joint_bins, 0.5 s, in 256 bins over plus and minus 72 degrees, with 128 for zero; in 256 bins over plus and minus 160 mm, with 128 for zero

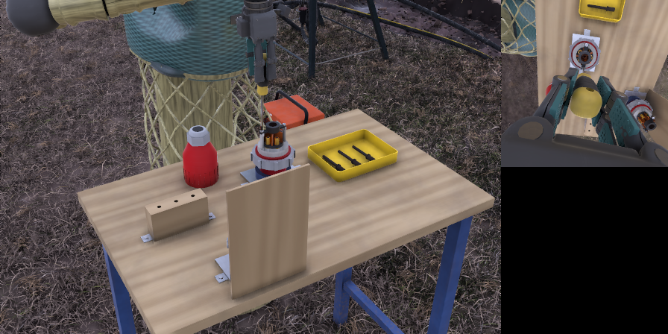R joints 106 55 89 121 -75 -94 -11, 612 -198 315, 1 4 -100, 97 -23 0, 31. Torso joints 729. Base. Camera 1723 -943 913, -71 45 -54, 55 84 -2

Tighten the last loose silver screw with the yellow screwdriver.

133 128 122 129 127 130 199 49 128 128 128 128
